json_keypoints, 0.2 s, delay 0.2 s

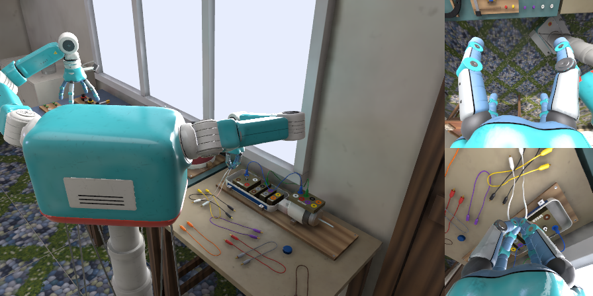R 396 -351 187, -7 11 -99, 77 -63 -12, 0, tips 0 -6 124, 3 0 126, 0 8 124, -3 0 122. L 406 259 474, 0 0 -100, 0 -100 0, 126, tips 0 73 123, 73 0 123, 0 -73 123, -73 0 123. Base. Camera -930 -368 1046, 86 4 -50, 5 -100 2
{"right": {"points": [404.2, -364.6, 306.1, 388.6, -345.2, 188.3, 404.0, -357.7, 185.9], "thumb": [0.0, -5.7, 124.3], "index": [3.0, 0.0, 125.6], "middle": [0.0, 7.6, 124.2], "ring": [-3.5, 0.0, 121.8]}, "left": {"points": [405.9, 259.1, 594.1, 406.4, 186.0, 474.1, 406.5, 332.1, 474.1], "thumb": [0.0, 72.7, 123.1], "index": [72.8, 0.0, 123.1], "middle": [0.0, -72.8, 123.1], "ring": [-72.8, 0.0, 123.1]}, "base": [0.0, 0.0, 0.000]}

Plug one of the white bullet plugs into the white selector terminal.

{"right": {"points": [403.5, -363.6, 389.9, 381.4, -340.9, 273.7, 400.3, -346.9, 270.7], "thumb": [0.0, 30.0, 90.2], "index": [-41.6, 0.0, 70.7], "middle": [0.0, -36.4, 73.5], "ring": [35.4, 0.0, 75.9]}, "left": {"points": [405.9, 259.2, 594.0, 406.4, 186.1, 474.0, 406.4, 332.2, 474.0]}}
